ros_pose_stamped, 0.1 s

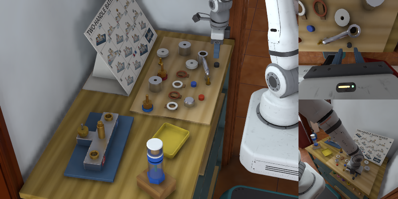R 332 -276 82, 0 0 -100, 10 -99 0, 35. Camera 106 1329 1230, 23 -72 -65, -96 -28 -3
pose: {position: {x: 0.3317, y: -0.2764, z: 0.0825}, orientation: {x: -0.999, y: -0.050, z: -0.002, w: 0.001}}
gripper: {position: 0.0352}

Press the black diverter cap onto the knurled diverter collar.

pose: {position: {x: 0.3306, y: -0.2790, z: 0.0576}, orientation: {x: -0.996, y: -0.088, z: 0.001, w: -0.002}}
